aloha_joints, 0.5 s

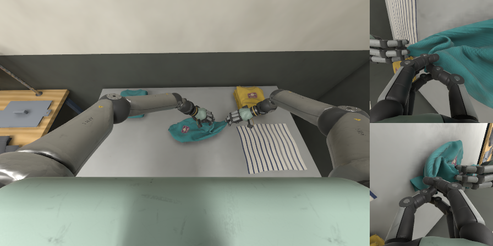R joints 60 43 -96 50 -48 44 11, 553 -282 911, -1 71 -71, 0 71 71, 0, tips 0 2 141, 23 -7 141, 0 16 149, -23 -7 141. L joints 63 5 -107 55 -24 17 53, 555 -161 913, 0 -71 -70, -1 70 -71, 0, tips 0 -2 140, 23 6 141, 0 -16 149, -23 4 141. Torso joints 938. Base. Head 0 60. Camera 123 -3 1648, 49 0 -87, 0 -100 0
[1.100, 0.083, -1.860, 0.951, -0.420, 0.303, 0.926, 0.00, 0.000, -0.002, 0.140, 0.023, 0.006, 0.141, 0.000, -0.016, 0.149, -0.023, 0.004, 0.141, 1.052, 0.753, -1.679, 0.880, -0.839, 0.769, 0.195, 0.00, 0.000, 0.002, 0.141, 0.023, -0.007, 0.141, 0.000, 0.016, 0.149, -0.023, -0.007, 0.141, 0.938, 0.000, 0.000, 0.000, 0.001, 1.050]

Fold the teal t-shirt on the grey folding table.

[1.047, -0.055, -1.894, 0.747, -0.419, 0.333, 0.905, 0.00, 0.000, -0.013, 0.132, 0.023, 0.006, 0.141, 0.000, 0.005, 0.140, -0.023, 0.004, 0.141, 1.035, 0.675, -1.771, 0.694, -0.806, 0.854, 0.144, 0.00, 0.000, 0.016, 0.132, 0.023, -0.007, 0.141, 0.000, -0.007, 0.140, -0.023, -0.007, 0.141, 0.938, 0.000, 0.000, 0.000, 0.002, 1.047]
